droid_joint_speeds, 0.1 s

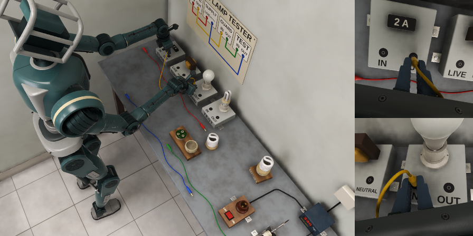R joints 31 -8 -12 62 3 -48 -5, 662 -58 69, 70 23 -68, 31 -95 -1, 11. L joints 55 -3 2 37 -4 -79 -2, 662 204 84, 22 1 -97, -6 -100 -2, 11. Torso joints 481. Base. Camera -22 -923 1459, 31 44 -84, 85 -52 4

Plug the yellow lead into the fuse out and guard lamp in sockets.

[0.00, 0.00, 0.00, 0.00, 0.00, 0.00, 0.00, 1.00, 0.04, 0.01, 0.00, -0.17, 0.00, 0.13, 0.01, 1.00, 0.000, 0.000, 0.000, 0.00]
